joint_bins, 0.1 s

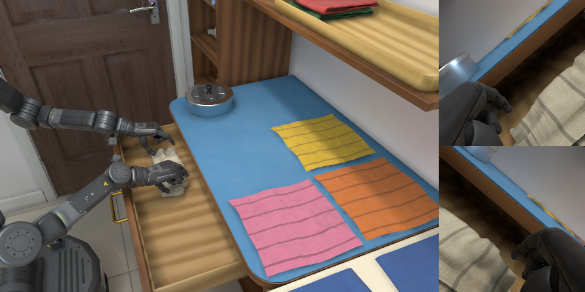R joints 33 23 -50 83 -14 -36 57, 603 -101 683, 45 9 -89, 87 17 46, 45, tips 16 6 125, 15 89 126, 7 44 74, -10 40 66, -21 39 59. L joints 26 16 -37 83 -9 -34 39, 600 99 684, 44 -9 -89, -88 18 -45, 48, tips 15 -4 124, 15 -90 125, 6 -44 74, -10 -40 66, -21 -39 60. Torso joints 237. Base. Camera 476 -942 1470, 25 75 -61, 94 -34 -3

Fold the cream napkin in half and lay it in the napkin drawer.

131 127 128 125 130 129 127 129 128 128 128 128 128 128 128 128 128 128 128 128 128 128 128 131 127 128 124 129 130 128 136 128 129 128 128 128 128 128 128 128 128 128 128 128 128 128 128 128 128 128
